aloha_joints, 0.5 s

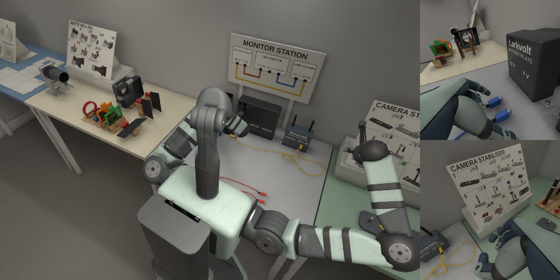R joints 167 66 55 110 82 -12 30, 470 -331 311, 44 60 -66, 53 -77 -35, 13, tips 14 21 91, 14 57 92, 5 37 62, -9 34 55. L joints 129 -12 18 97 58 -11 110, 571 236 65, 59 11 -80, 18 -98 0, 50, tips 13 4 104, 13 -82 105, 6 -37 63, -9 -34 56. Torso joints 624. Base. Camera -287 -222 955, 59 37 -71, 54 -84 1
[2.245, -0.208, 0.316, 1.694, 1.015, -0.188, 1.926, 0.62, 0.013, 0.004, 0.104, 0.013, -0.082, 0.105, 0.006, -0.037, 0.063, -0.009, -0.034, 0.056, 2.912, 1.148, 0.958, 1.928, 1.426, -0.212, 0.520, 0.16, 0.014, 0.021, 0.091, 0.014, 0.057, 0.092, 0.005, 0.037, 0.062, -0.009, 0.034, 0.055, 0.624, 0.000, 0.000, 0.000]

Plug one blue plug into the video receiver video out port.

[2.179, -0.217, 0.302, 1.679, 1.007, -0.148, 1.955, 0.27, 0.013, -0.017, 0.091, 0.013, -0.062, 0.091, 0.006, -0.037, 0.063, -0.009, -0.034, 0.055, 2.912, 1.150, 0.958, 1.929, 1.427, -0.212, 0.520, 0.17, 0.014, 0.021, 0.091, 0.014, 0.057, 0.092, 0.005, 0.037, 0.062, -0.009, 0.034, 0.055, 0.623, 0.000, 0.000, 0.000]
